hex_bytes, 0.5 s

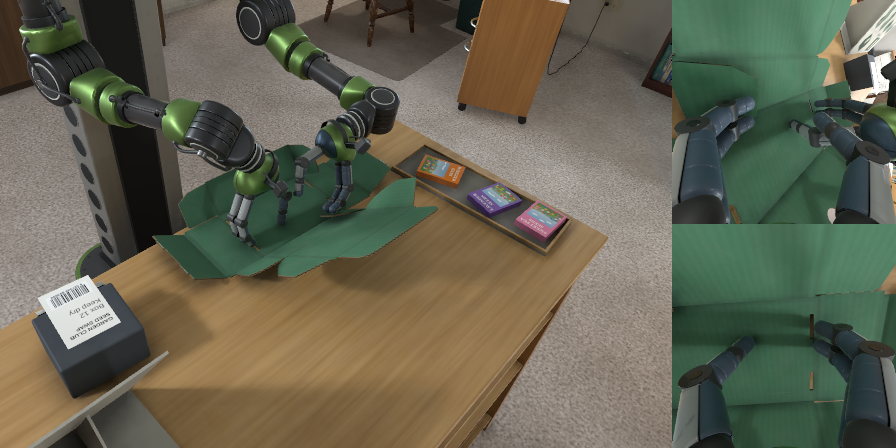R -73 724 749, 13 98 -17, -70 -3 -71, 66, tips 0 -42 146, 12 41 146, -12 41 147. L 22 683 798, -30 62 -73, -77 -61 -20, 65, tips 0 42 145, 12 -40 147, -12 -41 147. Base. Camera 746, 6 68 73, 100 -9 0

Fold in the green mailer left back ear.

8008008008008008006BB8008008008008008008008008007A57955BB8008008007B5800800800800800800800800800800800800
